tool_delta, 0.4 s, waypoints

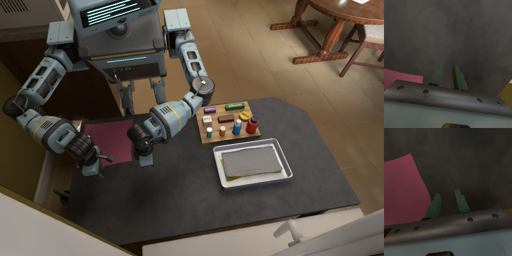R -390 846 383, 0 100 -1, 17 -1 -99, 34. L -188 846 419, 1 100 -2, 18 -2 -98, 24. Base. Camera 925, -1 81 58, 100 1 0

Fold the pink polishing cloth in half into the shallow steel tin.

R466439501501500500509 L468440500501500502520 B500500500
